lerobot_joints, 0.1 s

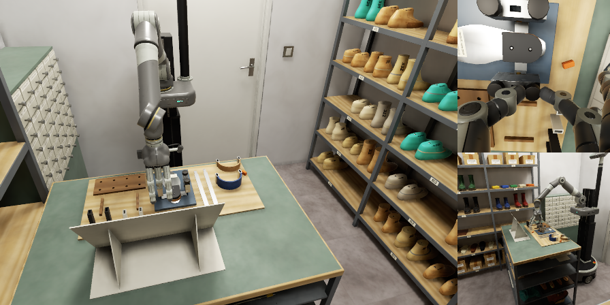R joints 9 43 4 89 -18 55 -19, 668 -64 129, 1 0 -100, 100 0 1, 19, tips 0 -24 176, 30 99 175, 0 18 178, -30 99 175. Torso joints 863. Base. Camera 1594 -72 858, -80 25 -55, 27 96 4
{"j1.pos": 8.7, "j2.pos": 43.3, "j3.pos": 3.7, "j4.pos": 89.5, "j5.pos": -17.8, "j6.pos": 54.9, "j7.pos": -18.5, "grip.pos": 12, "thumb_x.pos": 0.0, "thumb_y.pos": -24.0, "thumb_z.pos": 175.6, "index_x.pos": 30.3, "index_y.pos": 99.2, "index_z.pos": 175.1, "middle_x.pos": 0.0, "middle_y.pos": 18.2, "middle_z.pos": 177.6, "ring_x.pos": -30.3, "ring_y.pos": 99.4, "ring_z.pos": 175.0, "t1.pos": 863.1, "forward.pos": 0.0, "left.pos": 0.0, "turn_left.pos": 0.0}

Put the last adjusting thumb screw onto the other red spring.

{"j1.pos": 4.0, "j2.pos": 43.5, "j3.pos": -2.8, "j4.pos": 89.2, "j5.pos": -12.4, "j6.pos": 55.5, "j7.pos": 3.5, "grip.pos": 2, "thumb_x.pos": 0.0, "thumb_y.pos": -15.5, "thumb_z.pos": 172.8, "index_x.pos": 30.3, "index_y.pos": 99.1, "index_z.pos": 175.1, "middle_x.pos": 0.0, "middle_y.pos": 6.8, "middle_z.pos": 173.9, "ring_x.pos": -30.3, "ring_y.pos": 99.2, "ring_z.pos": 175.1, "t1.pos": 863.0, "forward.pos": -0.2, "left.pos": 0.0, "turn_left.pos": 0.0}
